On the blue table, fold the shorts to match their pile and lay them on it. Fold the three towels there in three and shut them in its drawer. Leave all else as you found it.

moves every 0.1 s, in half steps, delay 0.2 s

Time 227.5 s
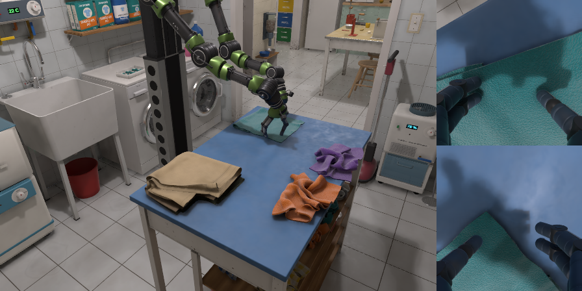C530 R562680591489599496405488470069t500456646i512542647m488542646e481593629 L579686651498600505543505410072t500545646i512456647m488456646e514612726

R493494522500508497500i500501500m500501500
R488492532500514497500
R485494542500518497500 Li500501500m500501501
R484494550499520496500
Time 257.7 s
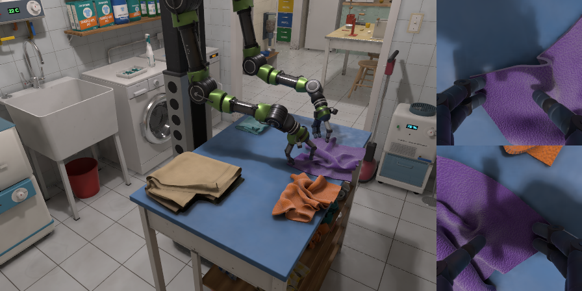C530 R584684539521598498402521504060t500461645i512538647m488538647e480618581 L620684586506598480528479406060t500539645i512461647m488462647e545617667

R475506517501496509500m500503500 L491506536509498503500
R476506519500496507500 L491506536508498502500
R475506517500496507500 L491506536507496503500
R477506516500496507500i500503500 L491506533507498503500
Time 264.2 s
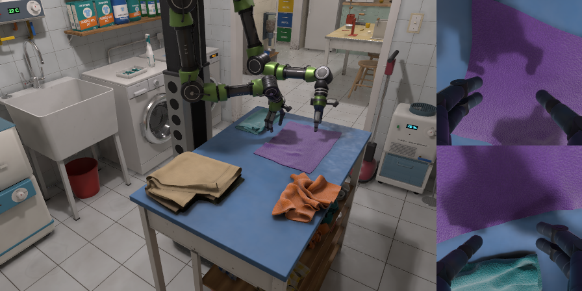C530 R566677605498600499432498427070t500456645i512543647m488543647e468620589 L616675599501600501463501407069t500544645i512457647m488457647e550616665

R512506538503486501500 L492506464500520500500
R506504523 L494504477500512500500
L495500489
hold
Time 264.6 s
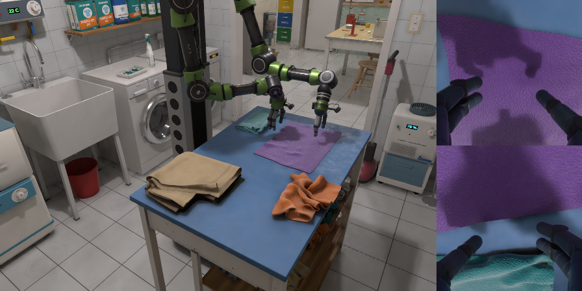C530 R570678614498600499441498420070t500456645i512543647m488543647e474619590 L616677591501600502449502414070t500544645i512457647m488457647e556613658

hold
hold
B504499500
B514495500
B526491499
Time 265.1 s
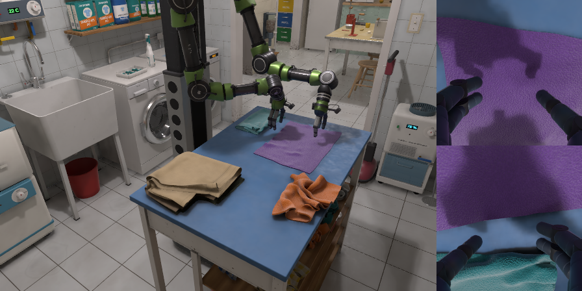C530 R570679614498600499441498419070t500456645i512543647m488543647e475619590 L616677590501600502448502415070t500544645i512457647m488457647e556613658

R503500493500500500500 B532488499
B528489499
B517493499
hold
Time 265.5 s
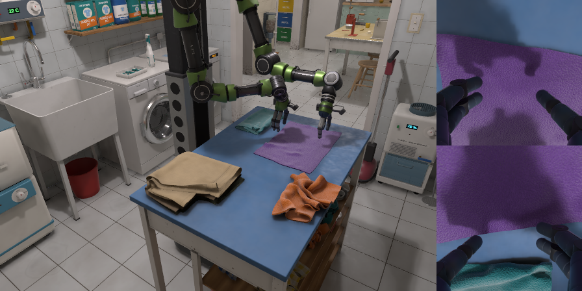C530 R576679605498600499441498419070t500456645i512543647m488543647e482619580 L622677581501600502448502415070t500544645i512457647m488457647e563612647

hold
hold
R499498506
hold
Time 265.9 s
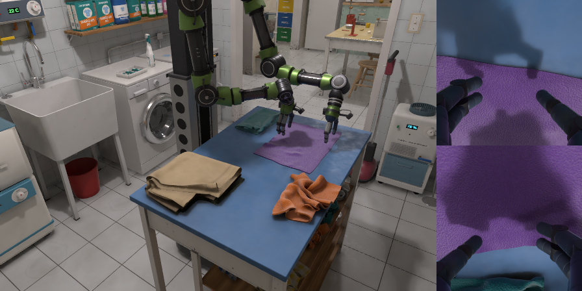C530 R578679601498600499441498419070t500456645i512543647m488543647e482619578 L624677578501600502447503415070t500544645i512457647m488457647e564613646

hold
hold
hold
hold
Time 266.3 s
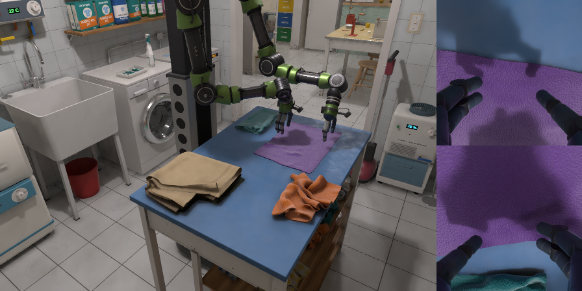C530 R578679602498600499441498420070t500456645i512543647m488543647e482619579 L624677578501600502447502415070t500544645i512457647m488457647e564612646

hold
hold
hold
R505502504 L500504500
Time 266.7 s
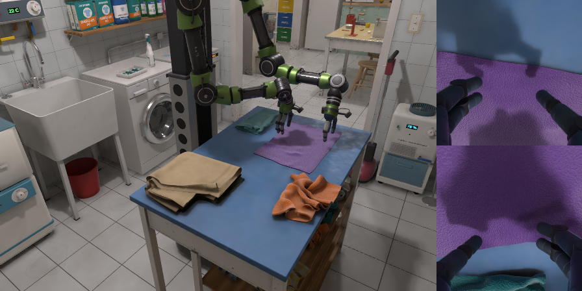C530 R577678602498600499441498419070t500456645i512543647m488543647e482619579 L623677579501600502447502415070t500544645i512457647m488457647e564613646

R508504511500498500500 L500506503
R512506521 L499510508500502500500
R516508526500496500500t500501500i500499500 L498514511
R518514529 L498520511500504500500
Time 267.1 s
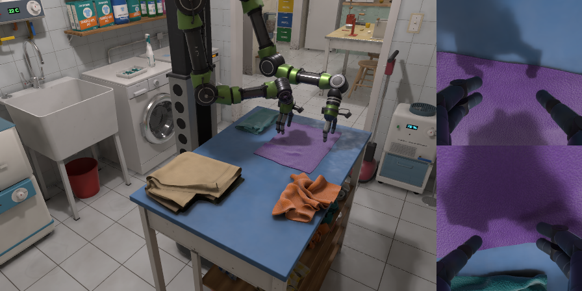C530 R578679603498600499441498419070t500456645i512543647m488543647e483619579 L623677579501600502447502415070t500544645i512457647m488457647e564613646

R518518526500496500500m500499500 L500524510t500499500i500501500m500501500
R514524520500496500500 L500528507
R509526513 L501530504500502500500
R503528508 L500530503
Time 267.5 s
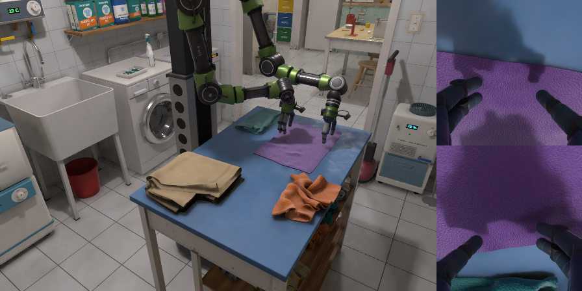C530 R581681607498600499442498418069t500456645i512543647m488543647e487619580 L623680580501600502446502416070t500544645i512457647m488457647e564613646

R500528503 L498528501
R498522501 L498522501
R498518501 L497518500
hold
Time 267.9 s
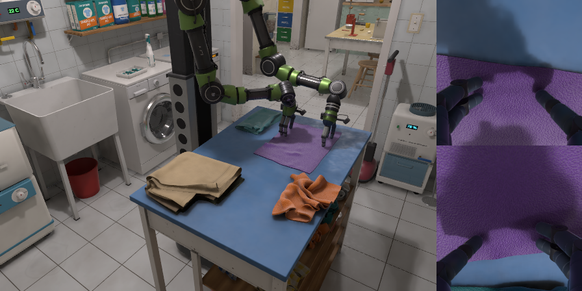C530 R582686609498600499444498418069t500456645i512543647m488542647e489618580 L624686581501600502445502416069t500544645i512458647m488458647e565612646

R497512500500498500500
Rt500499501
Ri500498500
Lt500501501m500501500
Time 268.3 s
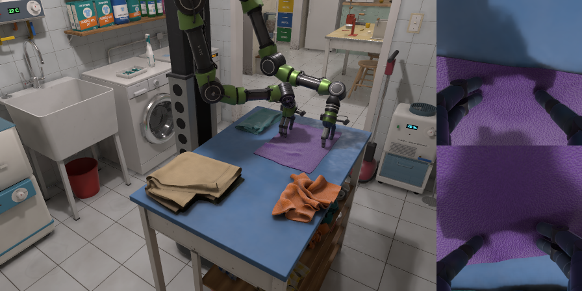C530 R583687609499600499444498417069t500457645i512544647m488543646e490618580 L624687581501600501445502416068t500543645i512457647m488457647e566612646

hold
Rt500503500i500497500m500497500 Lt500497500i500503500m500503500
R495512496t500511499i500491500m500491500 L497510500t500489499i500508500m500508500
R494512495t500522496i500483498m500483498 L496510498502500499500t500478496i500517498m500516498
R493510493t500533490i500473495m500473495 L493510497t500467491i500526495m500526495
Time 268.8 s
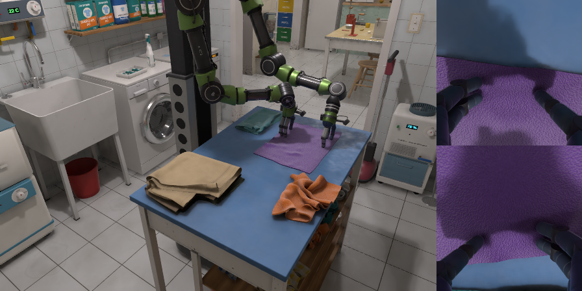C530 R583687609499600499444499417065t500460645i512543646m488542646e490618580 L624687580501600501445501416065t500541645i512459646m488458646e566612645

Rt500530490i500473494m500473494 L493510497t500470490i500526494m500527494
R492506496t500517495i500481497m500482497 L492506496t500483495i500518497m500519497
R492502496t500504501i500492500m500492500 L492502496t500495500i500507499m500508499
R491502494t500491506i500504503m500504503 L492500496t500509506i500494503m500496503
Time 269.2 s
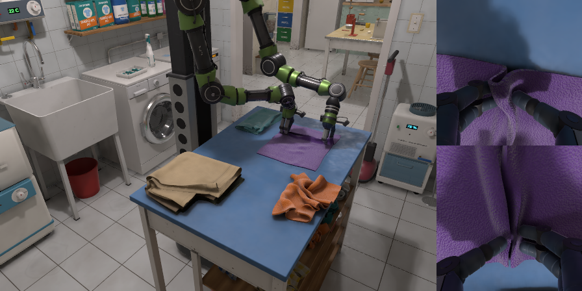C530 R582688608498600499444498417009t500491637i512518642m488517642e489618580 L624688580502600502445502416008t500509637i512484642m488483642e566612645

R491504494t500482507i500511504m500511504 L492502496t500519507i500487504m500488504
R491504494t500480506i500513504m500514504 L492502496t500521506i500485504m500486504
R491506494t500485504m500511503 L492504496t500516505i500489504m500489504
R493508493t500488503m500508502 L492506496t500512504i500492503m500492503
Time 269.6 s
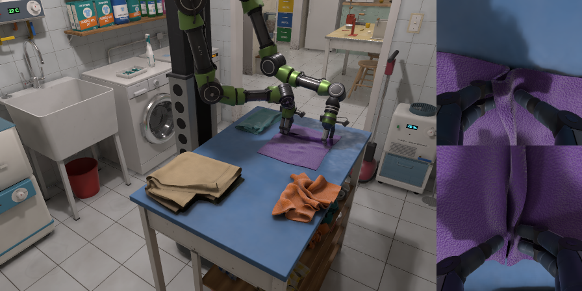C530 R582687607498600499444498417020t500482642i512520644m488519644e488618580 L623687579502600502445502416020t500518642i512480644m488481644e565612645

R493510493t500499501i500500501m500500501 L492508496t500501501i500500501m500500501
R491510491t500508499i500494499m500494499 L493510497t500491498i500507499m500507499
R491510491t500518495i500487497m500486497 L493510497t500481493i500516495m500516495
R491510491t500528488i500479493m500478493 L493510497t500472487i500524491m500524491
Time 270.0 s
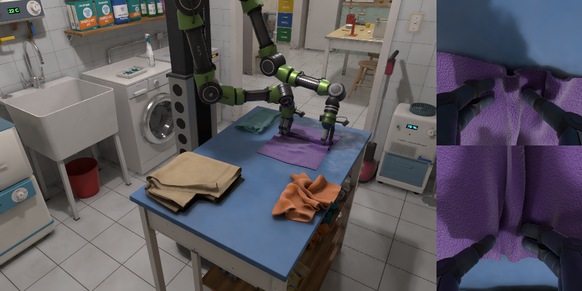C530 R581687607499600499444499417033t500474645i512525646m488525646e488618580 L622687578502600501445502416034t500525645i512473647m488474647e565612645

R493508493t500526487i500478492m500478492 L492508496t500475488i500522492m500523492
R494504495t500517492i500484495m500484494 L492502496t500485494i500514496m500515496
R491504494i500485495 L492500496m500513496
R491504494 L492502496i500513496m500513495
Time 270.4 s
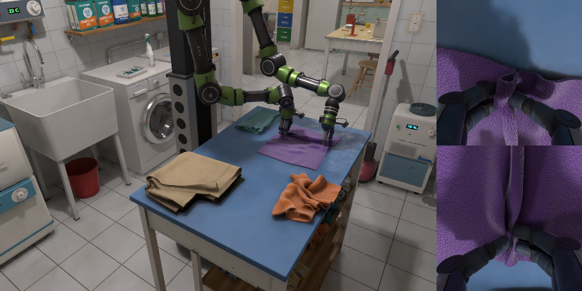C530 R580687605498600499444498417003t500492639i512512643m488512643e487619579 L622688577502600502445502416000t500506638i512490641m488490642e565612644

R491506494t500519491i500483493m500483493 L491502494t500483491i500516494m500516493
R491506491t500519490m500482493 L493502493
R491506491t500520489i500483492 L493504493t500482491i500517493m500517493
R489506491i500482492m500482492 L493504493t500482490m500518492
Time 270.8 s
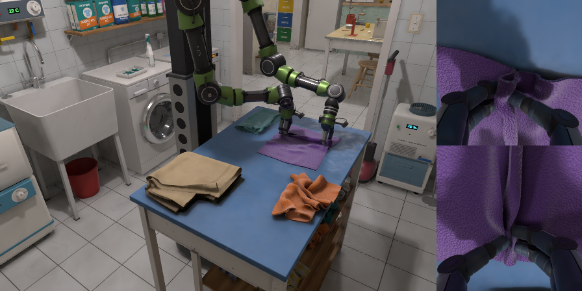C530 R580687605499600499444499417002t500492640i512511643m488511643e486619579 L621687577502600502445502416000t500506639i512490643m488490643e565612644

Rt500521489m500482492 Li500518492
L493504497t500481489m500519492
hold
Rm500481491
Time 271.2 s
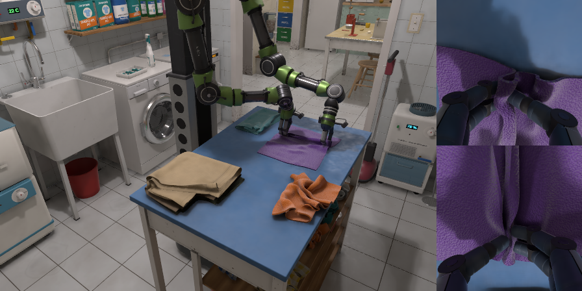C530 R579687604499600499444499417002t500491640i512510644m488510644e485619579 L621687576502600502445503416000t500506640i512490643m488490643e565612644

Ri500482491
R492506496 L494504499
Lm500519491
hold
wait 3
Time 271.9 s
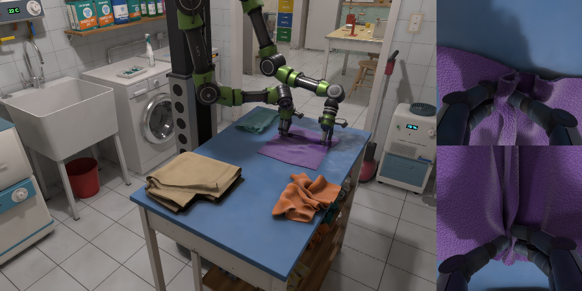C530 R579687604499600499444499417001t500491641i512510644m488510644e485619579 L620687575502600502445503416000t500506640i512491643m488491644e565612644

R493500497 L496496501
R493490497 L496488501498500501500
R492478499 L497476500
R493466500t500521488i500481491 L497464500497500502500i500518492
R493456500502500499500t500521488 L497454495
R492450499503500498500 L493450493500500500500
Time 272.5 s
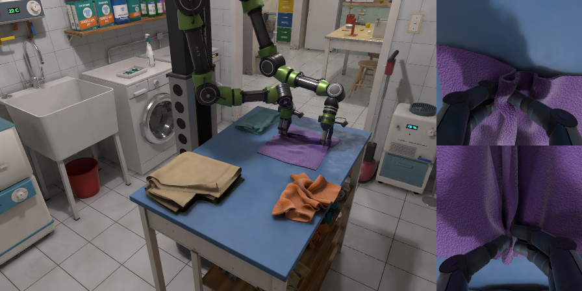C530 R579685603498600499444498417001t500492641i512510644m488510644e484619579 L620685575501600501445502416000t500506640i512491643m488491644e564612644

R488450489505500497500 L488448486503500498500t500480488m500519491
R482450478505500497500t500521488m500481491 L482450478505500497500
R477456470505500497500 L478454472505500497500
R475460464507500495500 L474460467505500497500i500518491
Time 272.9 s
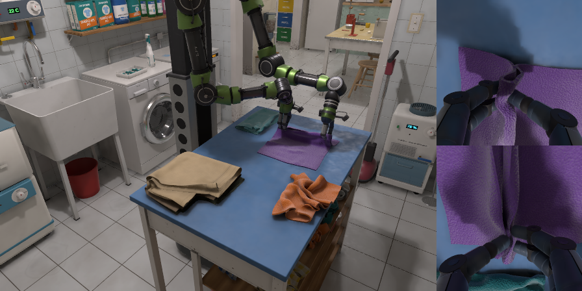C530 R577677603500600501444501417001t500492641i512511644m488510644e482619579 L619677574501600501445502416000t500506640i512491644m488491644e563613645

R471466462508500494500t500522488m500480490 L475466464507500493500
R473470461510500493500i500480491 L474472462509500491500
R470474460511500492500 L471474462509500489500
R469478459511500492500t500522487 L470476460509500489500
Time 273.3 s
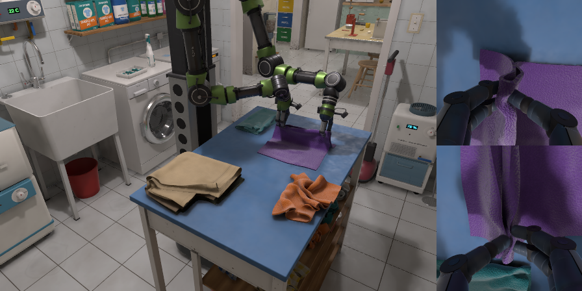C530 R574671597502600505444506417001t500492641i512511644m488510645e477620578 L615671568504600505445506417000t500506640i512491644m488491644e562612642

R466482455511500492500i500479490 L469482459511500488500
R465486454511502492500m500479490 L467486457511500488500
R465494454511500492500 L467492457511500488500
R466498455511500492500 L467498457509500489500
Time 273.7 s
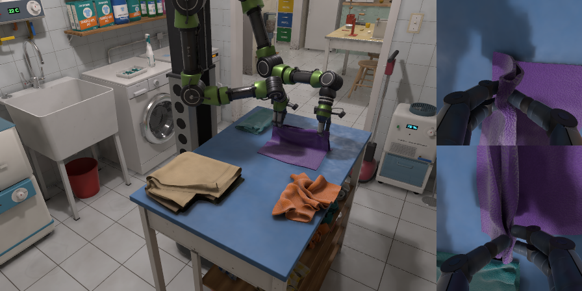C530 R568667589508599513445515418000t500492641i512510645m488510645e468620578 L610667561512599512446516417000t500506640i512491644m488491644e560611637

R466506455513500491500 L467504457509500489500
R466510455513500491500t500523487 L467510457508500487500
R466516455513500491500 L469516459510502486500
R466518455511500492500t500523486 L469518459510500486500
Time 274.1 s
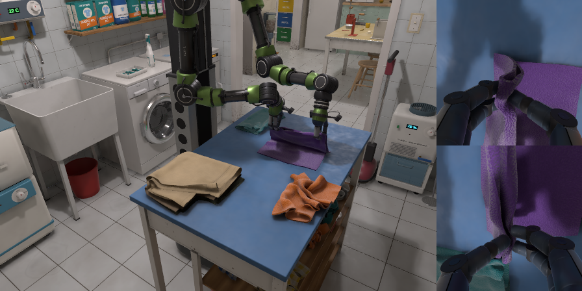C530 R563667581513597520446524420000t500492642i512510645m488509645e463619580 L605668554518597517447524419000t500506640i512491644m488491644e559609632

R469522459511500492500m500479489 L469520463508500487500
R470522460511500492500 L472522463508500487500
R474526462511500492500 L474526467509500489500
R473530465510500493500 L475530468508500490500
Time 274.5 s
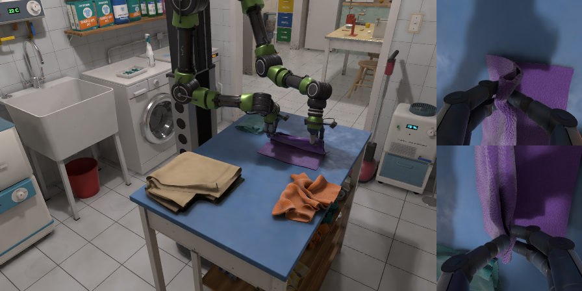C530 R558670575517595526447531421000t500493642i512510645m488509645e461619583 L601671548525594522449532420000t500506640i512491644m488491644e557608627

R474534467510500493500 L477534470509500491500
R477538470508500494500 L478538472509500491500
R479538473508500494500 L480538475509500491500
R482538478508500494500 L482536478507500493500
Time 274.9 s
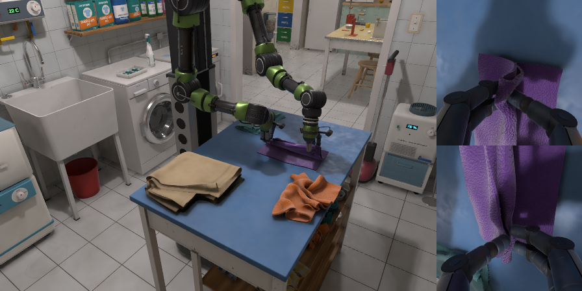C530 R554676568521592533448539424000t500493642i512510645m488509645e462619585 L597677542530591528451540422000t500506640i512491644m488491644e556603619

R486532483 L487530485
R489524488505500497500 L490522490502500496500
L495512496
L497504500
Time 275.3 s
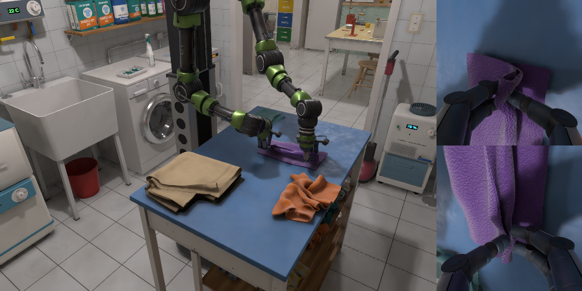C530 R552681565524590536450543425000t500493642i512510645m488509645e464619585 L595682539533589531453544424000t500506640i512491644m488491644e556599613

hold
hold
hold
hold
R500500503
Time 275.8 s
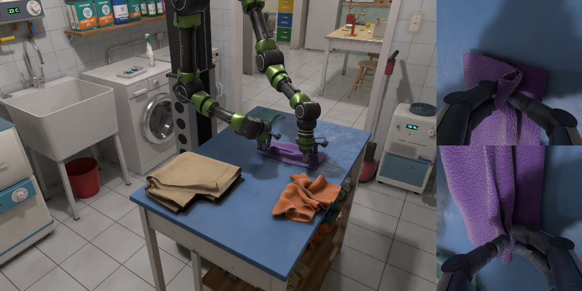C530 R551682564524590537450544426000t500493642i512509645m488509645e465619584 L595683538534589531453545424000t500506640i512491644m488491644e556598611

R501500504 L502500503
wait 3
L500498503
R497500502498500501500t500522488i500481491m500481491 Lt500481490i500518492
R497500502497500502500t500519490i500484492m500484492 L500498503498500501500t500482491i500517493m500517492
R497500502495500503500t500517491i500485493m500485493 L498498501498500504500t500485492i500515493m500515493
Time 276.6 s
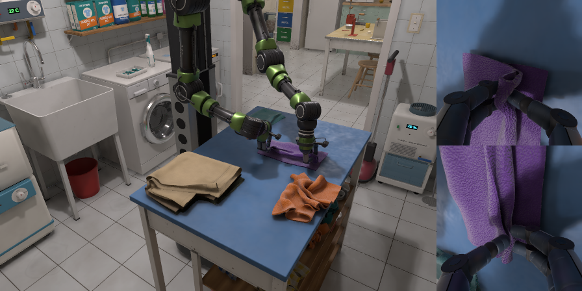C530 R551683564524590537450544426000t500493642i512510645m488509645e465619584 L595683538534589531453545424000t500506640i512491644m488491644e556598611

R496500501495500503500t500512494i500489495m500489495 L498498501496500505500t500490495i500511495m500512495
R494500499495500503500t500500501i500499499m500499499 L497498500495500506500t500492497i500509496m500510496
R493500497493500505500t500492503i500505501m500506501 L496498498495500506500t500497499i500505498m500506498
R493500497493500505500t500489503i500507501m500508501 L496498498495500506500t500506502i500498500m500498500
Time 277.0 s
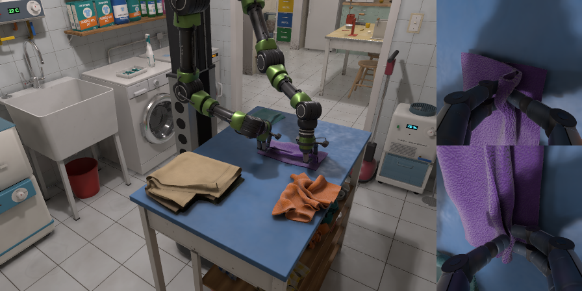C530 R551683564523591535449541425001t500492643i512511645m488510645e464619585 L594683538532590530452542423000t500506641i512490645m488490645e557598612

R492500496490500507500t500488502i500508501m500509501 L495500496493500507500t500512504i500492501m500492501
R494500495489500508500t500493501i500505501m500505501 L494500495489500508500t500513504i500492501m500492501
R493502493485500510500t500496500i500504500m500504500 L493500493485500510500t500512503i500491501m500491501
R491502491484500511500t500497500i500504500m500504500 L491500491485502513500t500507501
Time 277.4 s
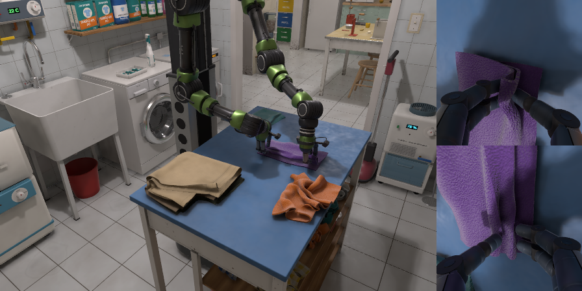C530 R550683563520593531448537423020t500480646i512518646m488518646e464619585 L594683537529592527451538422011t500514644i512486645m488486646e557599613

R489502488484500511500t500496500i500505500m500505500 L490502490483502514500t500504500i500496500m500495500
R488500486482500513500t500497500i500503500 L489502488483502514500i500498500
R487500482482500510500m500502500 L487500485483500514500
R484498477482500510500 L487500482485500513500
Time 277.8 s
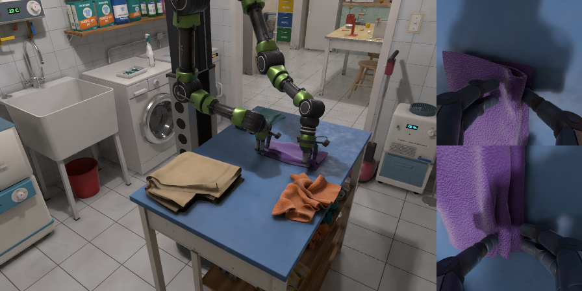C530 R548684561514596523446527420029t500476646i512523647m488523646e463619585 L592684535522596519448528419027t500523645i512479646m488479646e558600615

R481500472484500511500 L482500478485500513500
R478498472484500511500 L481500477486500512500
R480500475484500511500 L482498478485500513500
R485498481485500510500t500501500 L486498483486500512500
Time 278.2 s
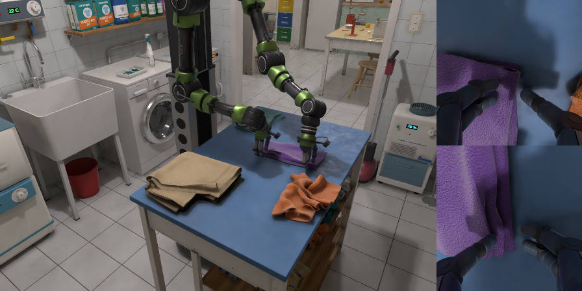C530 R546684557508599514445516418031t500475646i512523646m488524646e462619585 L590684531515598510446517417028t500523645i512478646m488477646e558601616

R490496490489504508500 L491494491487498509500
R495492496490506507500 L495492496490496507500
R497486500493508505500 L497484502492492506500m500501500
R498478501493510505500 L495478503493492505500
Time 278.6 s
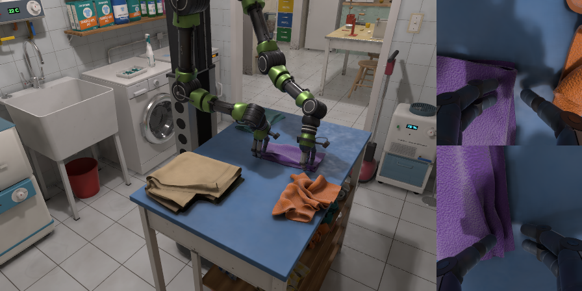C530 R543684553503600506443506418031t500475646i512523646m488524646e462619585 L588684528509600503446507416029t500523645i512478646m488477646e559601616

R498468501495510503500 L496470505495490503500
R500464503495510503500 L496462505495492503500
R500460503495510503500 L496462505495492503500
R500462503495510503500 L496462505495492503500
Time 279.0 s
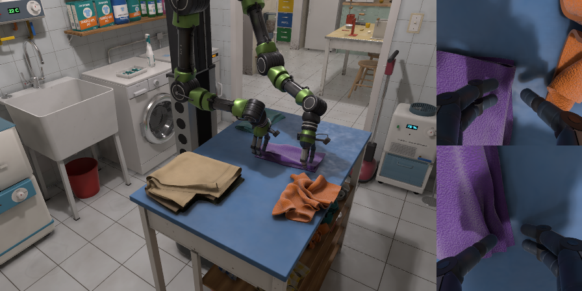C530 R543679553500600502438502421031t500476646i512523646m488524646e460618586 L587680528506600500450503413028t500523645i512478646m488478646e558604621

R501468502 L496468505
R501474502498504501500 L496474505498496501500
R501484502498502501500
hold
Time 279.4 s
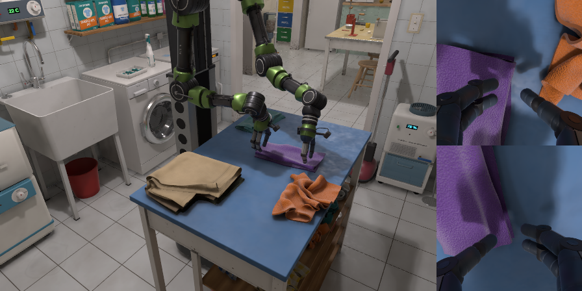C530 R543674553499600500435499424031t500476646i512523646m488524646e459618586 L587675529505600498453500412028t500523645i512478646m488478646e557606623

hold
hold
R502498503500498500500t500498500i500502500m500501500 L501494509498498501500t500501500i500499500m500499500
R508500504500494500500t500496500i500504500m500503500 L505490514498496501500t500502500i500498500m500498500
R515500504500488500500 L507484524501492502500
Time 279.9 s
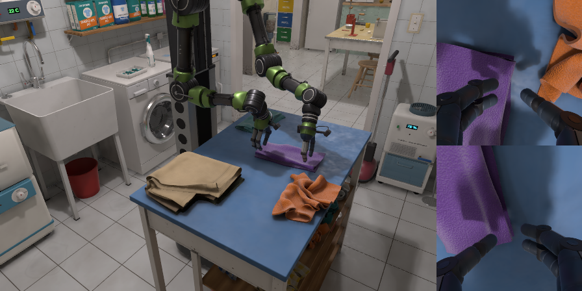C530 R543673553498600500434499424031t500476646i512523646m488524646e460618586 L586673528505600497454500411028t500523645i512478646m488478646e556606624

R522500504500482500500t500497500i500504500m500504500 L510480532501490502500t500502500i500498500m500498500
R527500503500478500500t500497500i500503500m500504500 L513476540501488502500
R532500504500476500500t500496500i500504500m500504500 L518474546502486503500t500502500i500498500m500498500
R535500505500476500500t500496500i500504500m500504500 L521474551502486503500
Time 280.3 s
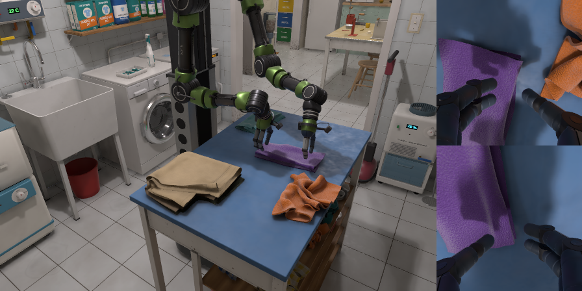C530 R546673553498600500440499420039t500471646i512528647m488527647e462619584 L588671532504600498458499409033t500526645i512476646m488476646e556608626

R537498504500474500500t500497500m500503500 L522476553502484503500t500502500i500497500m500497500
R537500504500474500500t500496500i500505500m500505500 L522478553502486503500i500498500
R539500504502474499500t500496500 L523478554502484503500t500502500i500497500m500497500
R539502504502474499500t500495500i500505500m500505500 L526480555502484503500t500502500
